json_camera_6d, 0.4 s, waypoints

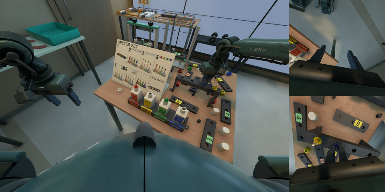R 346 -77 575, 0 65 76, -100 -2 1, 13. L -300 25 389, 0 63 77, -100 0 0, 70. Base. Head 0 50. Camera 547, 0 -64 -77
{"right": {"position": [0.346, -0.077, 0.575], "rotation": [-0.019, 0.763, -0.646, -1.000, -0.015, 0.011], "gripper": 0.013}, "left": {"position": [-0.300, 0.025, 0.389], "rotation": [0.000, 0.773, -0.635, -1.000, -0.003, -0.003], "gripper": 0.070}, "base": [0.000, 0.000, 0.000], "head": [0.001, 0.873]}

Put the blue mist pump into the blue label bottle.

{"right": {"position": [0.346, -0.086, 0.565], "rotation": [-0.020, 0.764, -0.644, -1.000, -0.016, 0.011], "gripper": 0.009}, "left": {"position": [-0.300, 0.025, 0.389], "rotation": [0.000, 0.773, -0.635, -1.000, -0.003, -0.003], "gripper": 0.070}, "base": [0.000, 0.000, 0.000], "head": [0.001, 0.872]}
